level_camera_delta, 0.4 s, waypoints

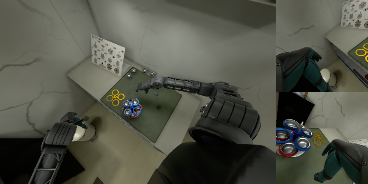R 33 716 365, -1 100 8, -99 -2 16, 43, tips 15 7 124, 15 86 125, 6 43 74, -10 40 66. L -346 565 95, 0 100 0, 76 0 -65, 96, tips 15 12 123, 21 -106 124, 4 -106 125, -13 -107 122. Base. Camera 1672, 0 89 45, 100 0 0

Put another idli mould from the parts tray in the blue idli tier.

R586532625493544501500t500500500i500500500m500500500r500500500 L500500500 B500500500
